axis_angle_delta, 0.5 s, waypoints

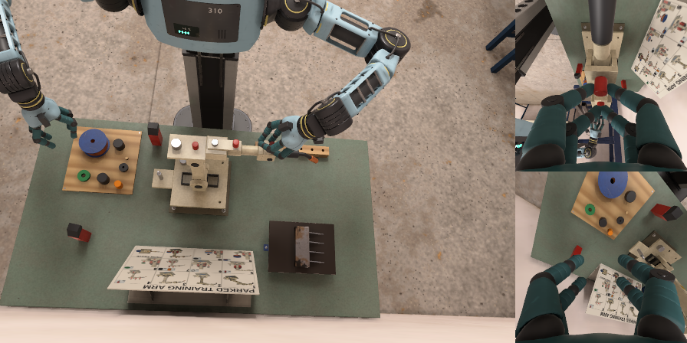R 391 -378 352, 21 15 -97, -57 82 0, 45, tips 19 -31 131, 19 30 131, -19 30 131, -19 -30 131. L 402 199 445, -1 -57 -82, 100 1 -2, 11, tips 19 13 130, 19 -15 130, -19 -5 131, -19 5 131. Base. Camera 797 96 1325, -33 9 -94, -5 99 11

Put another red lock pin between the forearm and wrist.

right position: 0.0 0.0 0.0; gripper: 4.4; thumb: 0.0 0.1 -0.1; index: 0.0 0.0 0.0; middle: 0.0 0.0 0.0; ring: 0.0 0.0 -0.1
left position: 0.1 0.0 -0.3; rotation: 0.04 -0.77 -0.63 0.8; gripper: 1.5; thumb: 0.0 0.1 -0.1; index: 0.0 -0.1 -0.1; middle: 0.0 -0.1 -0.1; ring: 0.0 0.1 -0.1
base: 0.0 0.1 0.0
